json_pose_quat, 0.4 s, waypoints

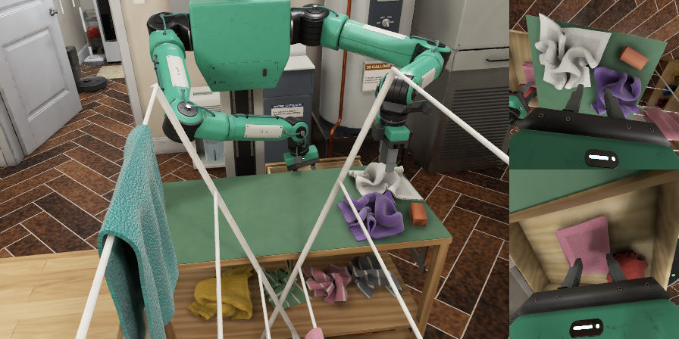R 331 193 744, 1 24 -97, -1 -97 -24, 47. L 600 343 960, 0 0 -100, 100 -2 0, 41. Base. Camera 1498 -81 1531, -85 7 -53, 10 99 -4
{"right": {"position": [0.331, 0.193, 0.744], "rotation": [0.119, -0.993, 0.007, -0.007], "gripper": 0.047}, "left": {"position": [0.600, 0.343, 0.960], "rotation": [0.001, -0.713, -0.701, 0.002], "gripper": 0.041}, "base": [0.000, 0.000, 0.000]}

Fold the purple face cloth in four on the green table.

{"right": {"position": [0.343, 0.180, 0.890], "rotation": [0.114, -0.992, -0.043, -0.018]}}
